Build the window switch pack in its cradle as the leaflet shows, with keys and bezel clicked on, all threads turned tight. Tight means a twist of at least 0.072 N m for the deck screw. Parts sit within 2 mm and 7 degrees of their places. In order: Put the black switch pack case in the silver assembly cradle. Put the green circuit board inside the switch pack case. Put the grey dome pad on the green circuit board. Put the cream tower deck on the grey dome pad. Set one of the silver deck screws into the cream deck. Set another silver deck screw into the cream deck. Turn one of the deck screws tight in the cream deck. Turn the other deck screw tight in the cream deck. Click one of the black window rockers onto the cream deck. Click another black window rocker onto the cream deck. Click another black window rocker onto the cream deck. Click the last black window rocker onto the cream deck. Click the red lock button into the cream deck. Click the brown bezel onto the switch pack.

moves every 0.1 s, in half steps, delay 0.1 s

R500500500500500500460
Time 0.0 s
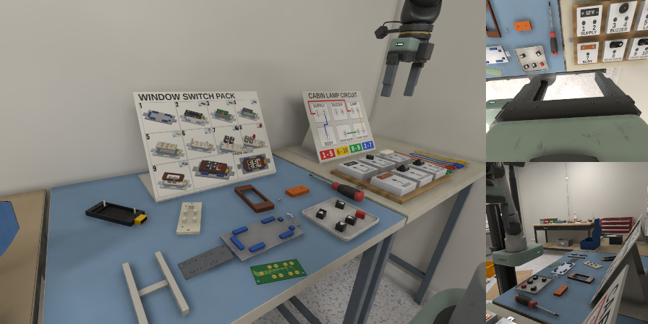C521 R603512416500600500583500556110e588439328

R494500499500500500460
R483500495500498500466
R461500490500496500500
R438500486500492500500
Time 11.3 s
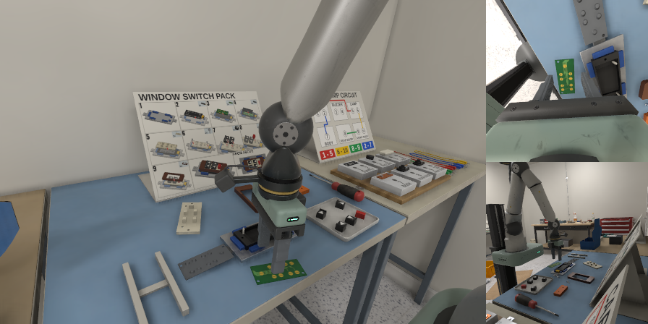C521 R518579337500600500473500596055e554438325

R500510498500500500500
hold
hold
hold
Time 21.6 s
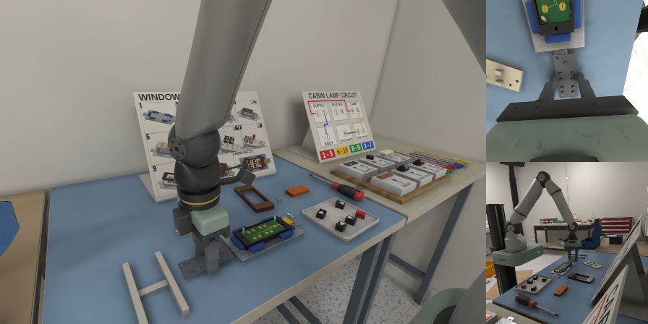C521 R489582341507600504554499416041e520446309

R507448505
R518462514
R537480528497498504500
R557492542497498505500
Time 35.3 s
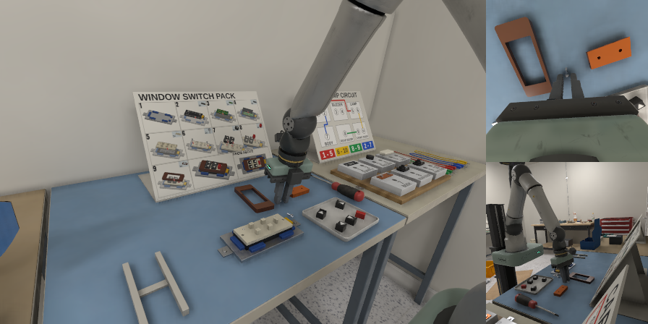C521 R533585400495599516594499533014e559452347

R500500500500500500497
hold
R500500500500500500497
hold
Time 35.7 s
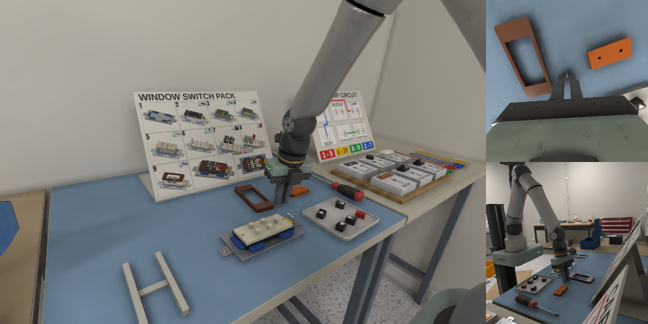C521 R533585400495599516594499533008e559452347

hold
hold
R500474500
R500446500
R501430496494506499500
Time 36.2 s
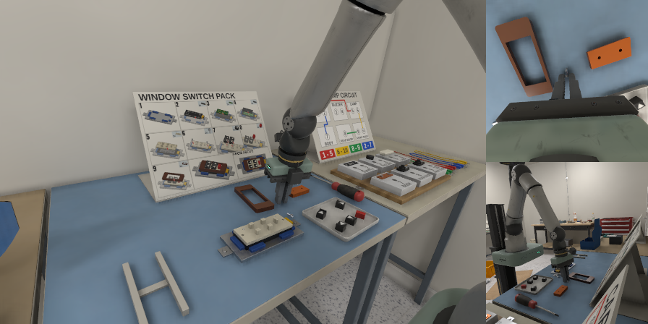C521 R533582400495599516594499533008e560449343

R498434491488512498500
R497458485480522496500
R496484477471532494500
R495500473460542494500e498522530
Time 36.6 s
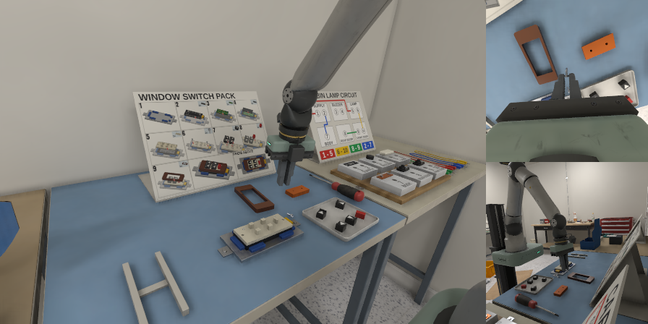C521 R532570397499600502599500517008e561446340

R496502467456548495500e505530538
R497500465455548501500
R493500464454548505500
R494500466455550510500
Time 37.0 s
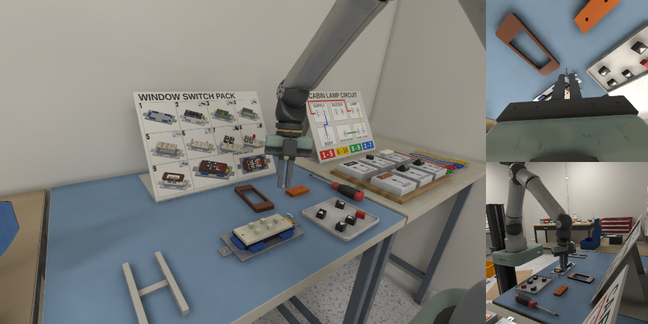C521 R531570390496596473599500485008e564453348

R494502466456550514500
R497500465458550518500
R497500465459550522500
R495500464462550527500
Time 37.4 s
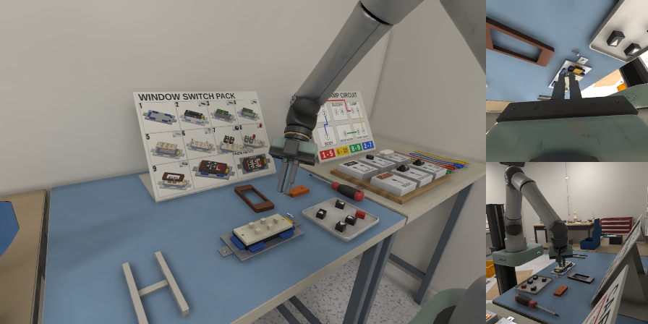C521 R530570381466578448583500445008e573458354

R495500464466550530500
R495500464469550535500
R497502465471548535500
R498504469477544534500
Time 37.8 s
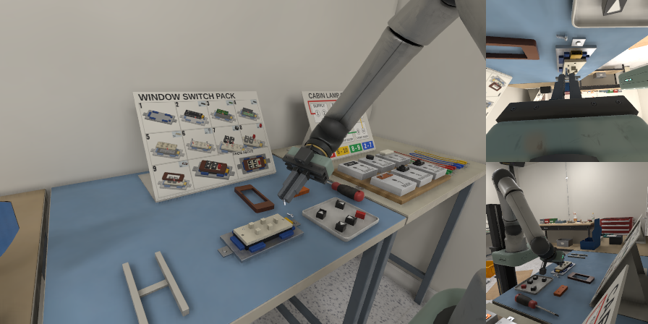C521 R529570374430553451557500418008e589464356

R497504475484538529500
R498508481487526522500e560532504
R498512487493516513500
R499510496
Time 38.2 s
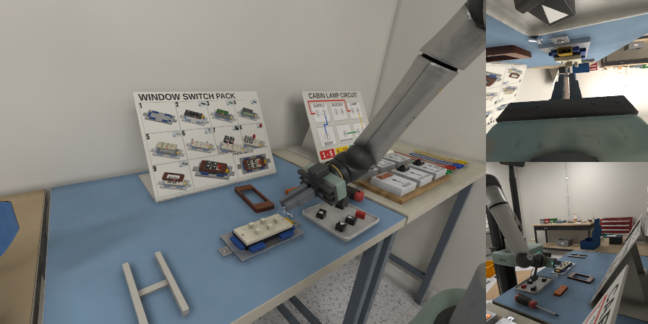C521 R528572370414536463539500408008e602470357

R500506498500502502500
hold
hold
hold
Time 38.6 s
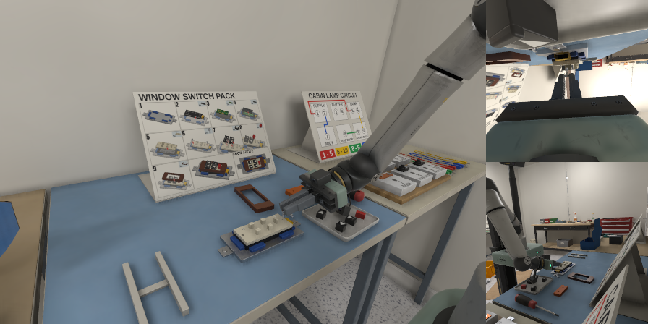C521 R528573369413534465537500407008e602471358

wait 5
R500502500500500502500
R500504500
R500506500
R500508500
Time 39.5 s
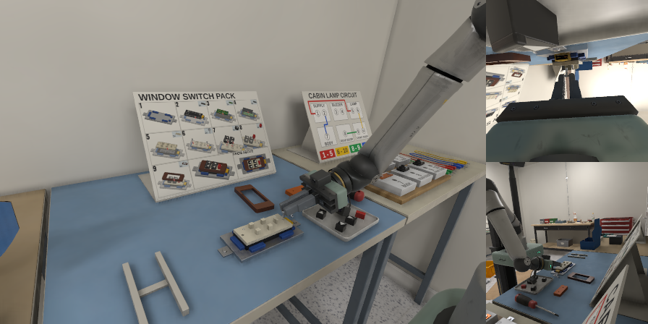C521 R528573369413533465537500407008e603472358

R500508500
R500508500
R500508500
R500508500
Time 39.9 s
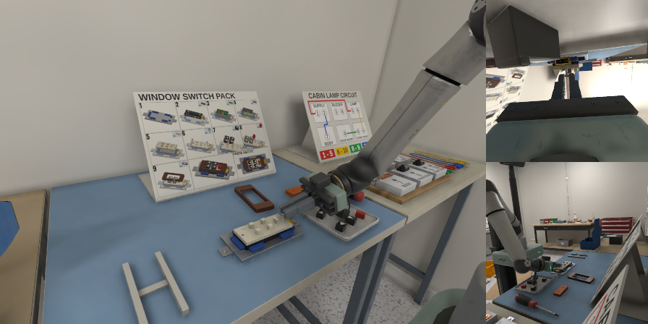C521 R528575369413533465537500407008e603474359

R500508500
R500506500
R500504500
R500502500
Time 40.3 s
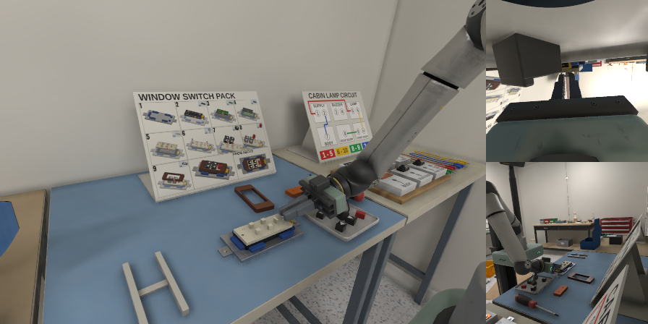C521 R528577369413533465537500407008e603475360

hold
hold
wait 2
R500500500500500500508
hold
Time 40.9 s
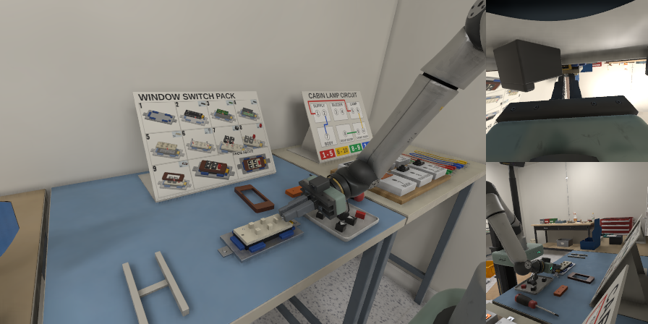C521 R528577369413534465537500407016e603475360

hold
hold
R500490500
R500472500
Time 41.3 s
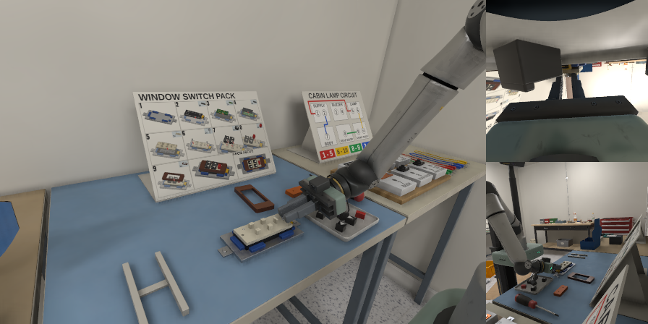C521 R528575369413533465537500407016e603474359

R500466500500496498500
R502474502502490492500
R503486507507478483497
R506496509515462474500
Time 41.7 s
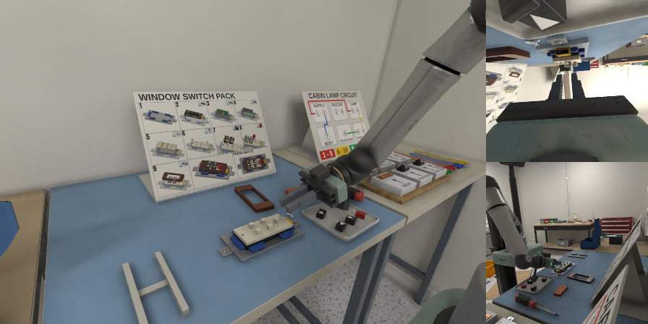C521 R529570370421543456549500413013e597467357

R507500514523448468500
R509500516532438463500
R513500517540434461500
R513500517545432466500
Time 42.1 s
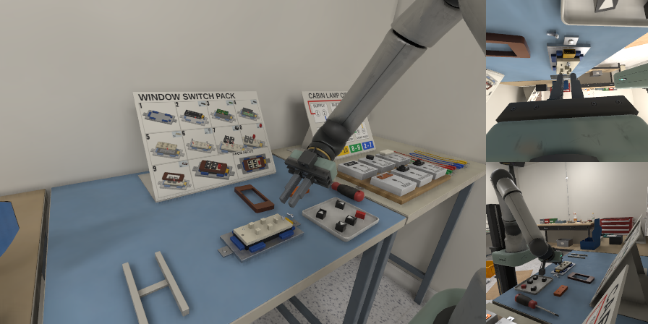C521 R531570374461573444583501444013e579459354

R513502519548430473500
R513502519553430478500
R513500519556430485500
R513500519556430493500
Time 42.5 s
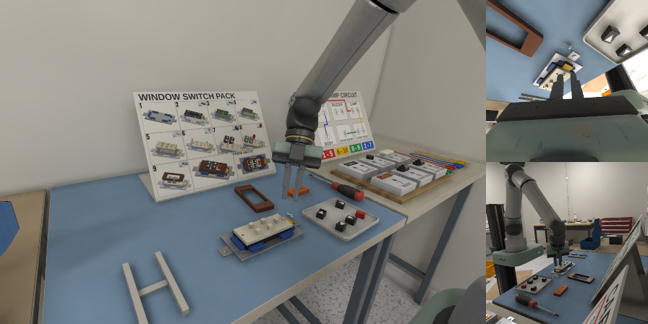C521 R534570378497595468600501494013e565450345

R513500519555432501500
R513500517553432509500e509458443
R511508516548440514500
R509520514538450514500
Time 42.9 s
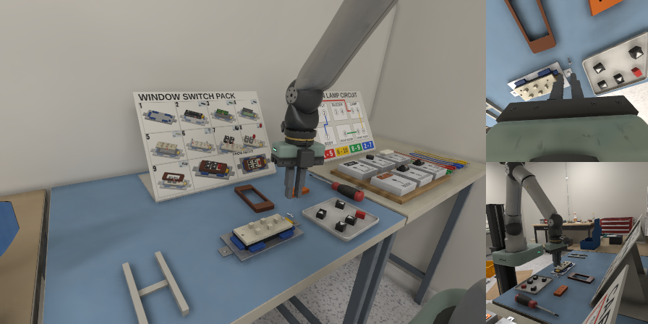C521 R536571381499600501593501537013e566441333

R504530509526464511500
R503540505515480507500
R504538503507492504500
R500528500
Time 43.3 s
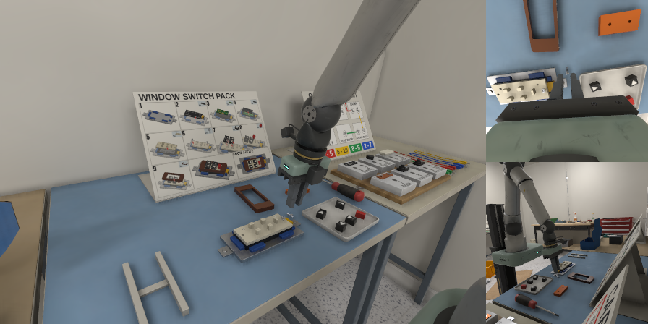C521 R537579383491599514584500553013e566443336

R500514500
R500506500
hold
hold
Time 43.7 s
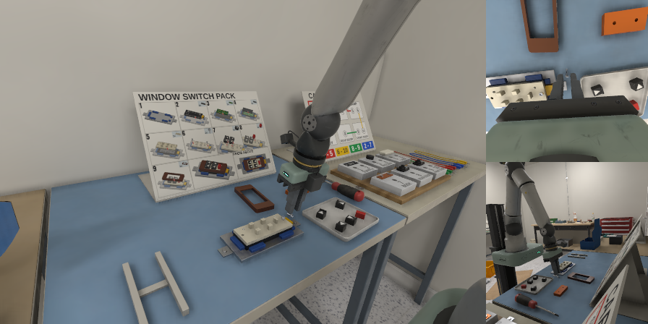C521 R537581383491599514585500553013e565444337

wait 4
R500504500
R500510500498498502500
R498516500
R500520502
